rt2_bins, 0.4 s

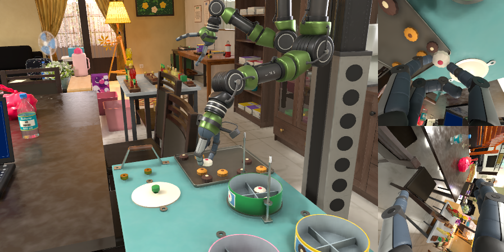R 476 -305 1146, 79 -17 -59, 58 -12 80, 126, tips 0 -75 146, 12 74 147, -12 74 147. L 457 403 893, 17 -18 -97, 51 86 -6, 4, tips 0 20 144, 12 -24 148, -12 22 98. Base. Camera 515 1289 1288, -2 -95 -31, -100 3 -3

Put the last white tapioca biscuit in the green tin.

0 128 128 128 128 128 128 0 128 128 128 128 128 128 128 128 128 89 178 133 128 128 140 255 128 128 128 128 128 128 128 128 128 128 128 128
